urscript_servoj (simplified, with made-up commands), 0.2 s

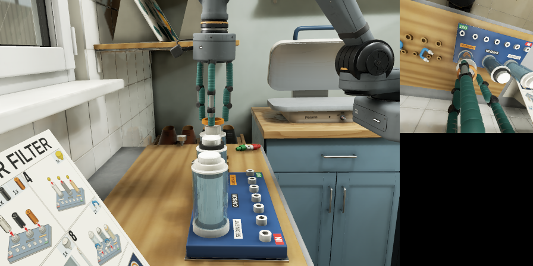R joints -31 19 24 92 -23 73 118, 571 152 1050, 3 -4 -100, -82 56 -5, 51. Torso joints 793. Base. Camera 540 948 1207, 8 -97 -24, -100 -7 -3
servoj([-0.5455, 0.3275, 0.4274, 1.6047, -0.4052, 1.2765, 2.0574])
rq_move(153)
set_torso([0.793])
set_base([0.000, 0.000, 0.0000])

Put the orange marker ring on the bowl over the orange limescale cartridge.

servoj([-0.5480, 0.3266, 0.4402, 1.6012, -0.4119, 1.2723, 2.0661])
rq_move(172)
set_base([0.000, 0.000, -0.0002])
